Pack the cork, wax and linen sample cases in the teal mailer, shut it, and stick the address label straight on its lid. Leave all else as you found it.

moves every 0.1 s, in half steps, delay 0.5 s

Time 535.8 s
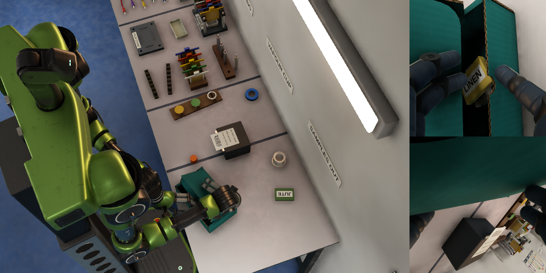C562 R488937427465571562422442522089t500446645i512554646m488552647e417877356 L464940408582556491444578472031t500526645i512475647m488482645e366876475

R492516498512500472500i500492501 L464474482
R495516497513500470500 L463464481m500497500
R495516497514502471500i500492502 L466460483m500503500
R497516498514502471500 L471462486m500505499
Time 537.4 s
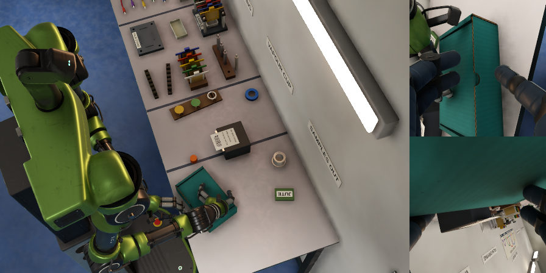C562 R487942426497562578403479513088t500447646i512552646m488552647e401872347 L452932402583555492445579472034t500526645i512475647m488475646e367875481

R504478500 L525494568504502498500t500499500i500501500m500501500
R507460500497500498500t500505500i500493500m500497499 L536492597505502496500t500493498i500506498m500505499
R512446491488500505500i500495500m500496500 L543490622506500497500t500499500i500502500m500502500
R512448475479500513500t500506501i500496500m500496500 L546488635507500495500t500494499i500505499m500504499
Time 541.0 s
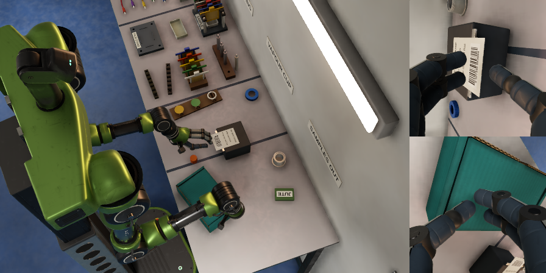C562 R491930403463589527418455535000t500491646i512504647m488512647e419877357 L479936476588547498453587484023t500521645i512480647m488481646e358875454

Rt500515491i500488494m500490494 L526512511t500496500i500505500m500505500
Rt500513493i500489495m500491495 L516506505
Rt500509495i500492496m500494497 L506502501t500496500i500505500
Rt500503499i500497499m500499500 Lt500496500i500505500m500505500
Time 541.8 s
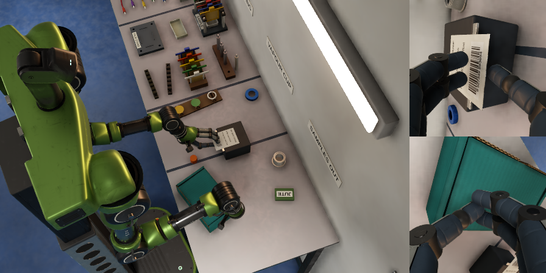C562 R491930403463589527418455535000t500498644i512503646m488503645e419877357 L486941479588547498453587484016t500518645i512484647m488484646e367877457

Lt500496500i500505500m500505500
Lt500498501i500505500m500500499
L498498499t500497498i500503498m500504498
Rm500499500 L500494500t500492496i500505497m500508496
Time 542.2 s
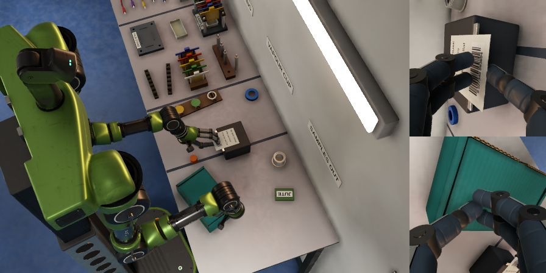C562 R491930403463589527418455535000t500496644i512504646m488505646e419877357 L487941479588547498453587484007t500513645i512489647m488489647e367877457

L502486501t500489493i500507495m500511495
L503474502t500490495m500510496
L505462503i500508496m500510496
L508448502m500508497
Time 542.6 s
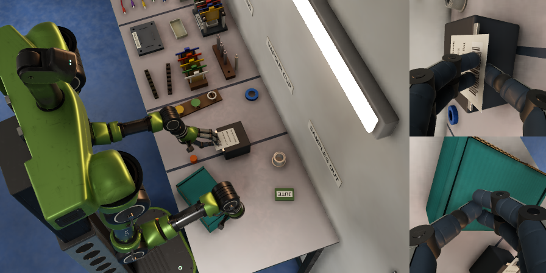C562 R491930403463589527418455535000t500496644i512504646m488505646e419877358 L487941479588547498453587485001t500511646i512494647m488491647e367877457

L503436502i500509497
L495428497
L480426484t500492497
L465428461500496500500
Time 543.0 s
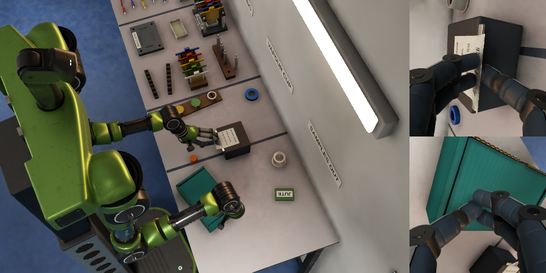C562 R491930403463589527418455535000t500496644i512504646m488505646e419877357 L487938479588548497453587485000t500507643i512494645m488494646e367877457

L457442427500492500500
L459458391500484500500
L462476362500480500500
L468488348500478500500
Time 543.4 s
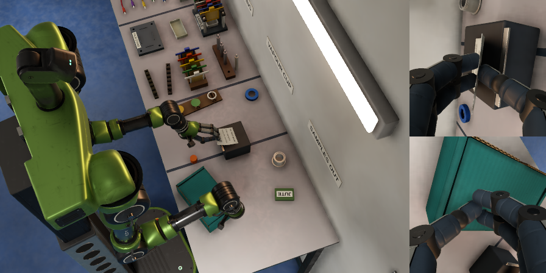C562 R491930403463589527418455535000t500496644i512504646m488505646e419877357 L488928480588548498453587484000t500507643i512495646m488494646e365877456

Rt500502500 L469500341498478499500
L473508339498478499500
L472516341498476499500
L475522344498476499500
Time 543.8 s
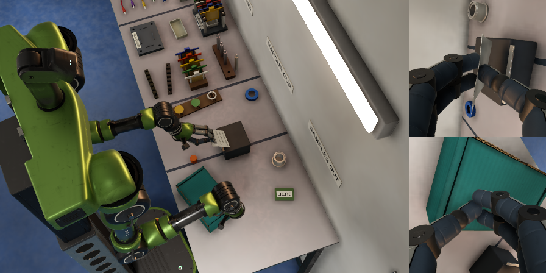C562 R491930403463589527418455535000t500496644i512504646m488505646e419877357 L482919468588548503453586482000t500507644i512495646m488494646e354875459

L474522365498480499500
Rt500501499 L479520396498484499500
Ri500499499 L485512434498490499500
L491506467
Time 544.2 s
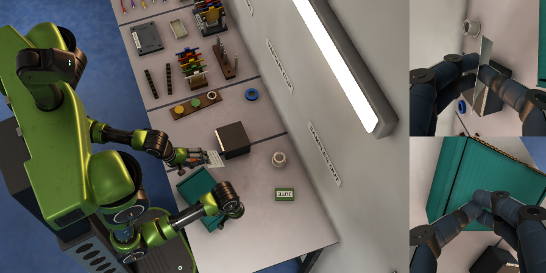C562 R491930403463589527418456535000t500496645i512504646m488505646e419877357 L477919442587548514456587476000t500507644i512495646m488494646e358875472

L495502488i500509496m500509496
L497500498500500500500
hold
Ri500498500
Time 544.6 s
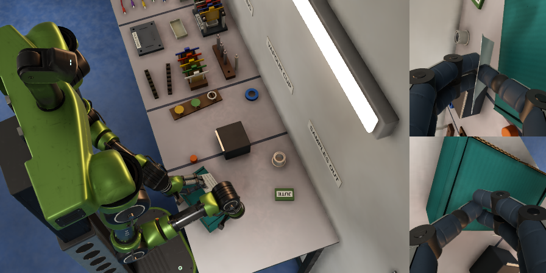C562 R491930403463589527418455535000t500496645i512504646m488505646e419877358 L473923422585547524460587471000t500507644i512495646m488494646e370877471

L498500499
L502506501
Ri500498499 L503514502500502500500
L502528504498502503500
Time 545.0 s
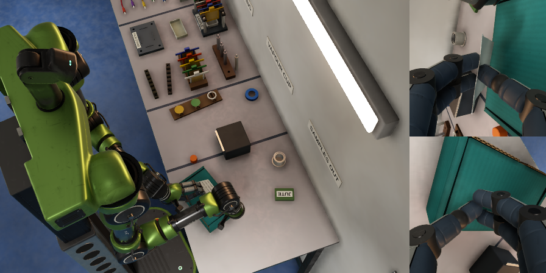C562 R491930403463589527418455535000t500496644i512504646m488505646e419877357 L473923419584547525460587470000t500507644i512495646m488494646e371877470

R497500501 L499538502494502506500
R495502509t500502499 L493546496491502511500
R491504523 L489548491489500515500
R485510554 L487544490487500518500
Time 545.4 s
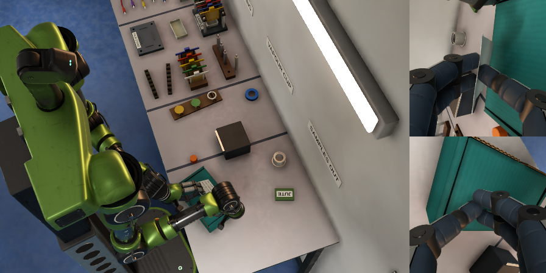C562 R491930403463589527418455535000t500496644i512504647m488505646e419877357 L473924419584547525460587470000t500507644i512495646m488494646e371877470

R479514580 L487536490487500518500
R474518601 L488526493489500515500
R472522604500502500500 L490518497491500511500
R475526592 L492510498492500509500
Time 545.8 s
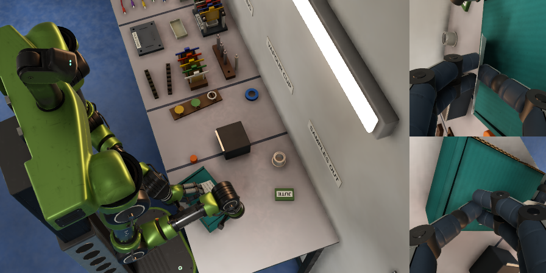C562 R491930404463589527418455535000t500496644i512504646m488505646e419877357 L473931419582552523456584467000t500507644i512495646m488494646e371877470

R481532570 L497506498493500508500
R488538541 L497502498494500506500
R493540519 L498500499497500505500t500495498i500507497m500506497
R496538502 L498498499497500505500t500498499i500502499m500502499
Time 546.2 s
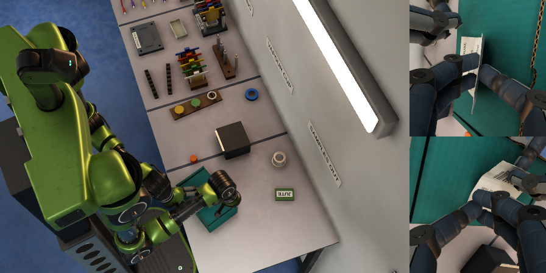C562 R487933418463589527418456536000t500496644i512504646m488505646e424878358 L471937417577561519449577462000t500507644i512495646m488494646e372878469

R498530499 L500498500497500505500t500501500i500499500m500499500
R497520498t500504499i500495498m500496499 L500500500t500502500i500498500m500497500
Rt500512494i500487494m500488495 L500502500496500502500t500503500i500497500m500496500
Rt500519488i500480490m500481490 L500502500498500503500t500504500i500496500m500495500
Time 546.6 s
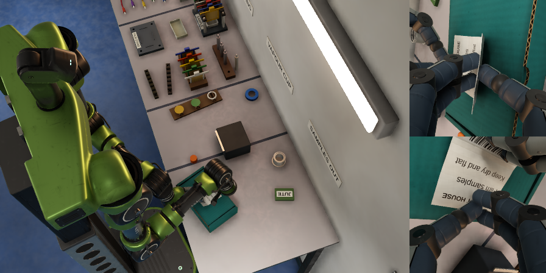C562 R485939428464589527418456536000t500496644i512504646m488505646e428878360 L471938417575564517446574460000t500508644i512495646m488494646e372878468

Rt500520488i500479490 L500500500497500505500t500507501i500493500m500494500
L493500496t500508502m500495501
R498516496t500517489m500484491 L487500490t500508502i500495501m500496501
L474500481t500507502
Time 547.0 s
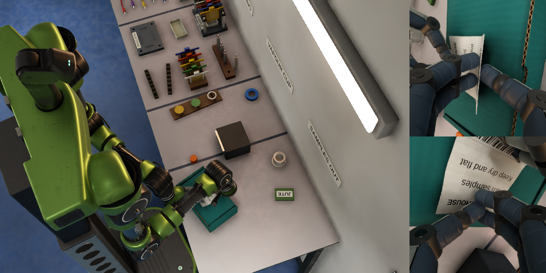C562 R485941428464589528418455536000t500499643i512505646m488505646e429878360 L470938417573566516444572459000t500509644i512493646m488492646e372878468

L461498471i500498500
L449494464501500498500t500505500i500499500
L441490461503502495500
Rt500511493i500482493m500488494 L444488465505502491500
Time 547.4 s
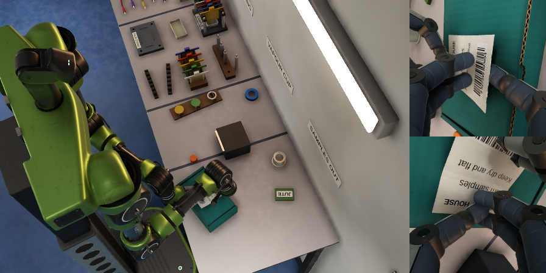C562 R485941428463589527418455536000t500502641i512505645m488503645e429878361 L470938417572568515443570458013t500517645i512487646m488487646e372878468

Rt500504497i500487496m500494497 L452486472505502491500
Rt500498500i500493499m500499499 L469488482t500502500
Rt500494502i500497501m500503501 L488496493502500497500
Ri500498501 Lt500498499
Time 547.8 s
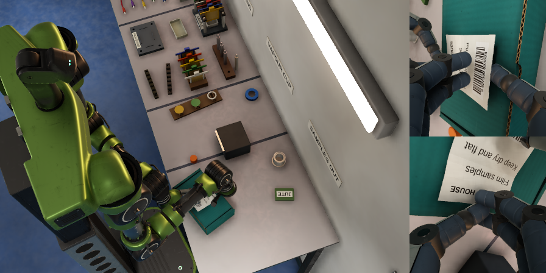C562 R485941427462589527419454536000t500503641i512506645m488503645e428878360 L464938413573567516444571458016t500519646i512485647m488486647e372877470

Lt500497499
Rt500505497i500491497m500494497
Rt500514492i500483493m500487493 Lt500497500
Rt500518489i500479491m500483491
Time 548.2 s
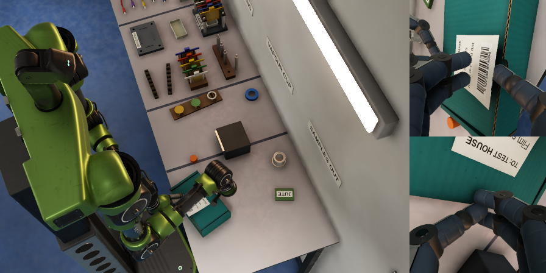C562 R485941428463589527418455536000t500500642i512505645m488504645e429878361 L458936409575563517446575461020t500522646i512485647m488486647e371877473

Lt500498500
L502502501
L503502502t500499500
Rt500515491i500479492
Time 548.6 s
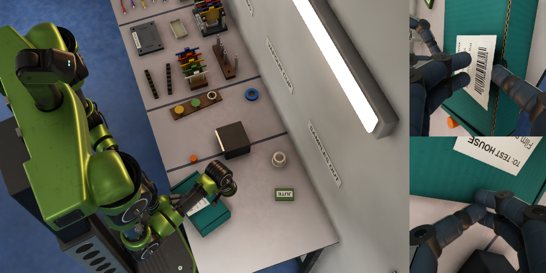C562 R485941428463589527418455536000t500501641i512506645m488504645e429878361 L458936409576563517447575461017t500519645i512485647m488486647e371877473

hold
Rt500512493i500482493m500487494
Rt500506496i500486495m500492496
Rt500501499i500491498m500496499
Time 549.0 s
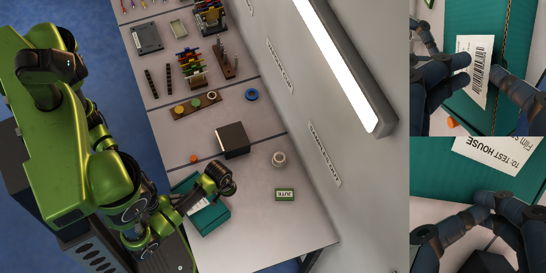C562 R485941428463589527418455536000t500503640i512505644m488503644e429878361 L458936409576563517447575461015t500518645i512485647m488486647e371877473

Rt500495502i500496501m500501501 Lt500501501
Rt500494502i500498501m500503501 L505500503
Rt500495502i500498501 L508500507
L515500511
Rt500496502m500502501 L516500512
L520500514
Rt500501500i500494499m500499499 L516500512t500500499
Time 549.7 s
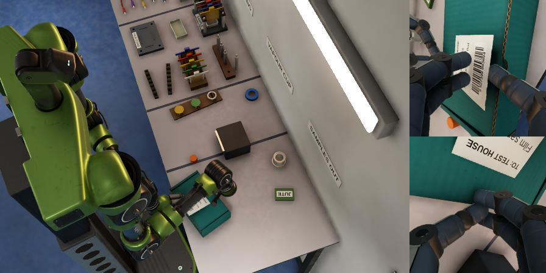C562 R485941428463589527418455536000t500500642i512506645m488504646e429878361 L458936409576563517447575461015t500518646i512485647m488486647e371877472

Rt500509495i500487496m500491495 L515500511
Rt500517489i500480491m500484491 L509500508
Rt500517489i500479491m500484491
Rt500515491
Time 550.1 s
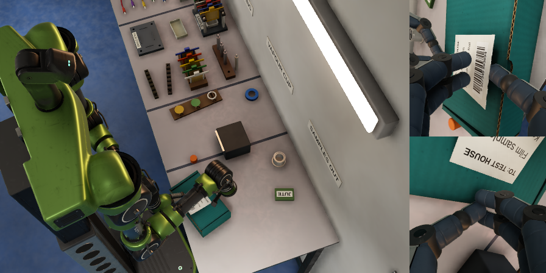C562 R485941428463589527418455536000t500499642i512506645m488505646e429878361 L460936410576563517447575461016t500518646i512485647m488486647e371877472

hold
hold
R498508499m500484492
R498498499t500511493i500482493m500487494 Lt500499500
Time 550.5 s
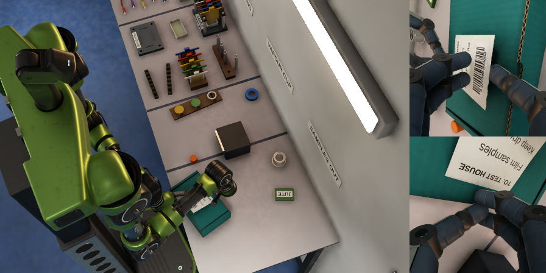C562 R485941428463589527418455536000t500503640i512506645m488503644e429878361 L462936412576563517447575461016t500518645i512485647m488486647e371877471

R494488494t500506497i500487496m500492497 L503500499
R489480491t500501500i500492498m500497499
R477480484501500498500t500495502i500498500m500502501
R470488480t500494502i500500501m500503501 Lt500500501
R473506482 L497500498
R481520489
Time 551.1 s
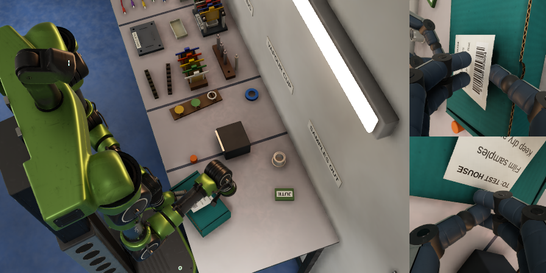C562 R485941428463589527418455536000t500503640i512504645m488503645e428878360 L462936412576563517447575461015t500518645i512485647m488486647e371877471

R493526496t500496502
R498524499 Lt500501500
R498520499i500501500m500502501
Rt500496501i500499500m500502501 Lt500501499
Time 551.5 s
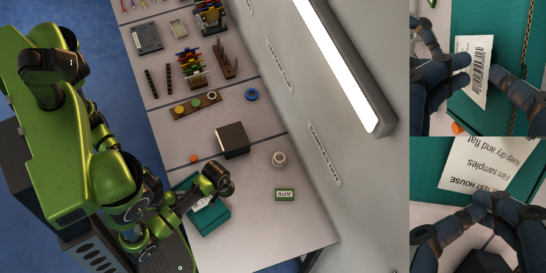C562 R482938425464589527418456536000t500499642i512504647m488505646e425878357 L463936412576563517447575461015t500517646i512485647m488486647e371877471

L498500499
L495500497
Rt500506497i500491497m500494497 L492498493
R497514501t500515492i500484493m500486493 L491498492
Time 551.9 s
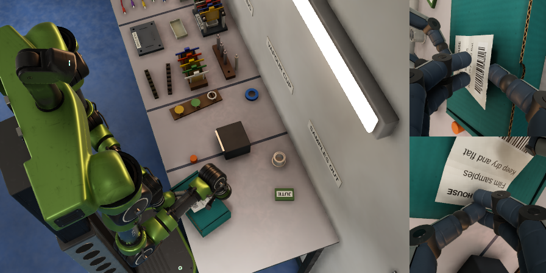C562 R481940424464589527418455536000t500499642i512505646m488505646e424878356 L463936412576563517447575461015t500518646i512485647m488486647e371877471

Rt500519489i500479490m500483490 L491498492
Rm500484491 L491498492
hold
Rt500514492m500485492 Lt500499500
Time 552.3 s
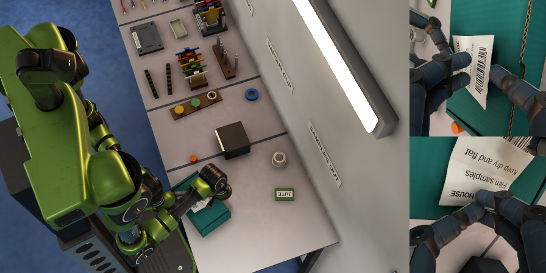C562 R481941424463589527418455536000t500498642i512506646m488506646e424878356 L462936412576563518447575461016t500518645i512485647m488486647e371877471

Ri500479491
L497498498t500498500
Rt500512493i500482493m500487493
Rt500506497i500487496m500491496
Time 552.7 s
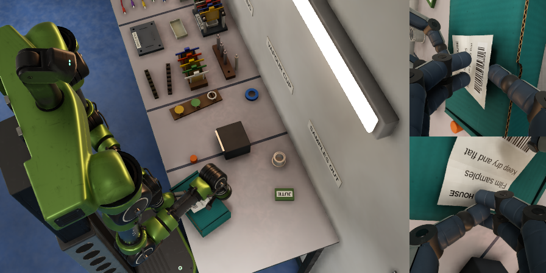C562 R480941424463589527419455536000t500503639i512506645m488503645e424878356 L462937411576563518447575461016t500518646i512485647m488486647e371877471

Rt500501500i500492498m500496499 L497500498
Rt500494503i500497501m500501501 L490498494
R497510498t500493503i500498501m500502501 L475496488
R496502500i500498501 L459494479
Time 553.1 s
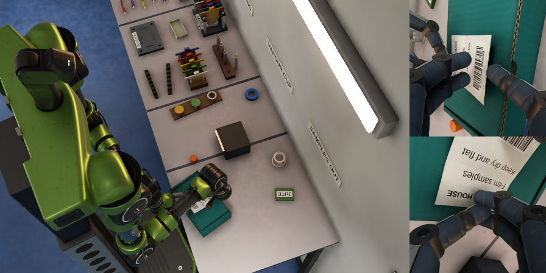C562 R480941425463589527418455536000t500504640i512505645m488503645e425878357 L461936411576563517447575461015t500517645i512485647m488486647e371877472

R494492499i500498501m500502500 L450496475498500503500
R489478496 L444502477494500506500
R479472488i500499500 L447510483489502512500t500495500i500505500m500505500
R466474476t500496501 L450518494484504516500
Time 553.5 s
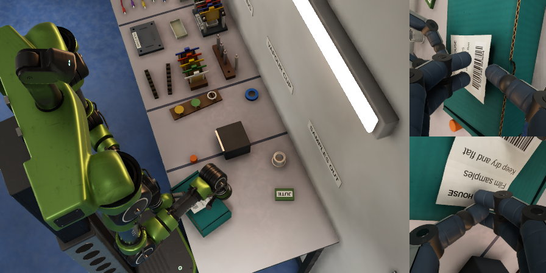C562 R481941425463589527418455536000t500501641i512505645m488505646e425878357 L460936410576563517447575461014t500516645i512485647m488486647e371877472

R460492472 L457526503482504519500t500495500i500505500m500505500
R466510476 L462530506481504521500t500495500i500505500m500505500
R478524485 L473534507483502518500t500495500i500505500m500505500
R491532492m500499500 L486538508489502512500t500495500i500505500m500505500
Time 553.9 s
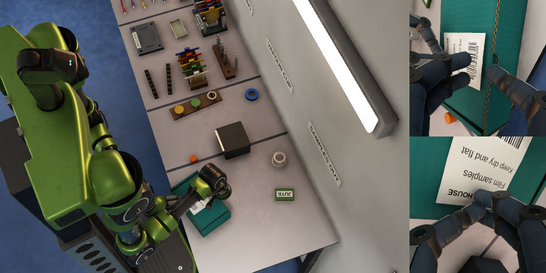C562 R480939424464589527418455536000t500499642i512504647m488506646e423878355 L452936407574565516445573459014t500516645i512485647m488486647e371877475

R497530498 L498542508493502508500t500498499i500502499m500502499
R500520500 L505544507t500494498i500505498m500505498
R498512499500502500500 L506540506t500490495i500508496m500508496
R498506499t500507497i500492497m500492497 L506532506t500488494i500510496m500510496
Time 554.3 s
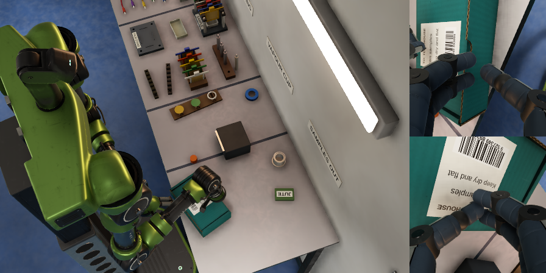C562 R474938420464589528418456536000t500497642i512504646m488507646e419876350 L445940406567574508437562454002t500510645i512491647m488491647e367876479

R497494498t500515492i500484493m500485493 L504520505t500492496i500507497m500507497
R495480497t500520488i500480490m500482490 Lt500499500i500501500m500501500
R485470489t500518489 Lt500500501
R471470479
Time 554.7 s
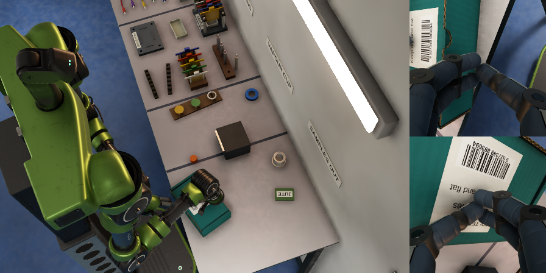C562 R474941420464589528418455536000t500497642i512505646m488507646e419876351 L444947408564577504434558452000t500505645i512495646m488495646e366876478

R460484472t500516490m500485492
R462504473 Lt500498499
R473520482t500517491i500483491
R487532490t500514492i500485492m500487493
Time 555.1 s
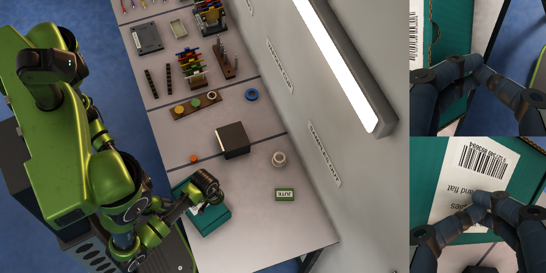C562 R473940420464589528419455537000t500501640i512502645m488503645e418876350 L445950408564577504434557452000t500504644i512496646m488496646e366876477

R495534497t500508496i500490495m500492496
R500526500t500502499i500495498m500497499
R500512500t500496502i500500501m500502501
R498506499t500494502i500501501m500502501
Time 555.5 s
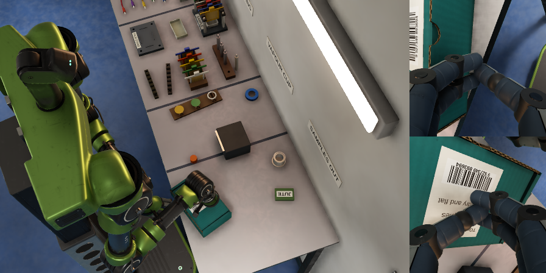C562 R468937416464589528418456537000t500502640i512502645m488503645e414875345 L445950408564577504434558452000t500505645i512496646m488496646e366876477

R498494499
R498474499m500501500
R503452495t500494502i500503501m500503500
R515432486t500484503i500512502m500512501
